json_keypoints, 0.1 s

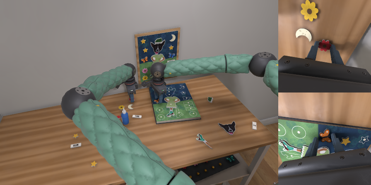R 863 89 38, 0 0 -100, 99 15 0, 40. L 951 238 19, 0 0 -100, 100 -8 0, 35. Base. Camera 5 417 835, 76 -19 -63, -29 -96 -7
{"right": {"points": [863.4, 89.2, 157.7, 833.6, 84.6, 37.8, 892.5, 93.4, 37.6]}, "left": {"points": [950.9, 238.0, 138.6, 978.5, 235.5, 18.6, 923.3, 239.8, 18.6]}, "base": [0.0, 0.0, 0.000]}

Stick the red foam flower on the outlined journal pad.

{"right": {"points": [841.0, 63.3, 174.2, 799.6, 59.5, 54.3, 882.1, 67.0, 54.2]}, "left": {"points": [941.4, 226.7, 162.8, 966.6, 225.1, 42.8, 915.8, 228.5, 42.9]}}
